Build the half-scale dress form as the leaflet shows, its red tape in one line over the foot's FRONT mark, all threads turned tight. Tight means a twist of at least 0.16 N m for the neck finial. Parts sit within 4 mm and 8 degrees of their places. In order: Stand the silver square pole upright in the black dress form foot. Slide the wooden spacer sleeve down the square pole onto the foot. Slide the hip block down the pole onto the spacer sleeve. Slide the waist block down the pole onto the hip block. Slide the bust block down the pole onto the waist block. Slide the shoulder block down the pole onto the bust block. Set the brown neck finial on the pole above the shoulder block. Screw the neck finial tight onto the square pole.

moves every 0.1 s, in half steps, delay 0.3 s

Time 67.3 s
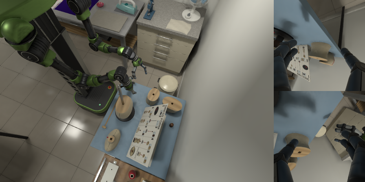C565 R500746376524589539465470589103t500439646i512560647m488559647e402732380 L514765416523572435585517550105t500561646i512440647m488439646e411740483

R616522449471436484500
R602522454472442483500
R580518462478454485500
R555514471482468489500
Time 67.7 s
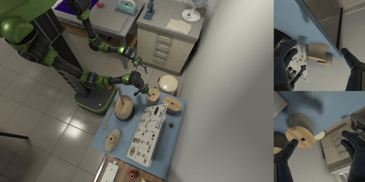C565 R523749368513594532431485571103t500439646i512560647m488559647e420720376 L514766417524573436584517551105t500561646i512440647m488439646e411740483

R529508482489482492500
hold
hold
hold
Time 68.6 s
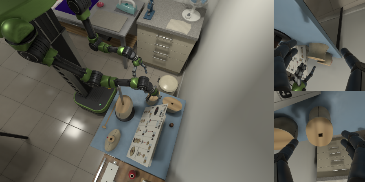C565 R537752361513597522413500550103t500439646i512560647m488560647e430711372 L514765417524573436584517551105t500561646i512440647m488439646e411740483

R504562511
R503572514502500499500
R505568513t500504500i500496500m500496500
R501554511t500512500i500488500m500489500
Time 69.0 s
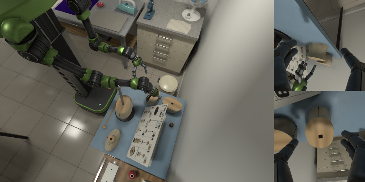C565 R538756361513597522414500550103t500439646i512560647m488560647e430711373 L514765417524573436584517551105t500561646i512440647m488439646e411740483

R502538508i500488500m500489500
R500522504t500512500i500488500m500489500
R499512503t500501500i500499500m500499500
Rt500510500i500493500m500492500
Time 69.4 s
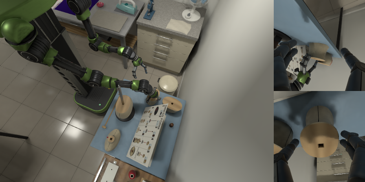C565 R539767363513597523413500550096t500443646i512556647m488556647e431710373 L514765417524573436584517551105t500561646i512440647m488439646e411740483

Rt500520499i500486500m500483500
Rt500526497i500481499m500479499
Ri500481499m500479499
Rt500527496i500477498m500474498
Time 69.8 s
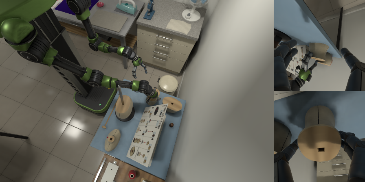C565 R539770364513596523413500550084t500450645i512549646m488552646e431710373 L514765417524573436584517551105t500561646i512440647m488439646e411740483

Ri500476498
R497496502
R497488502
R495478503499508498500
R495466503501518497500
R491466505501534497500
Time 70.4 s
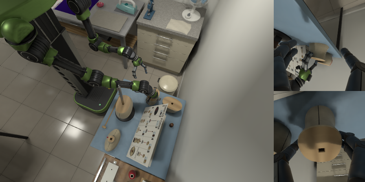C565 R539770364513596523413500550080t500452645i512548646m488551646e431710373 L514765417524573436584517551105t500561646i512440647m488439646e411740483

R488474507503550496500
R484484512501562497500
R481492515502570499500
R481494515500572500500
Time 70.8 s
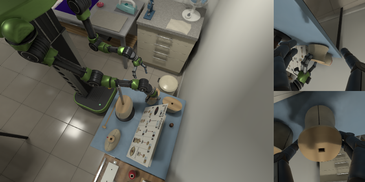C565 R539766364516596522418500557080t500452645i512548646m488551646e430712375 L514765417524573436584517551105t500561646i512440647m488439646e411740483

R479498516500572500500
R478496515500572500500
R475496516500572500500
R473496517500572500500
